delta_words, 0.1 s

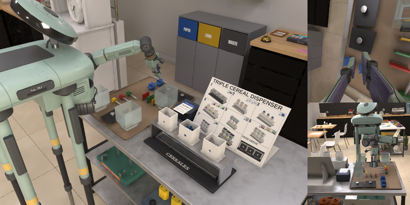R 34 731 1479, 32 90 29, -49 41 -77, 13. Base. Camera 892, 0 54 84, 100 0 0

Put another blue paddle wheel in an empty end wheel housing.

R left 10 down 21 away 46 tipaway 4 cw 6 B500500500
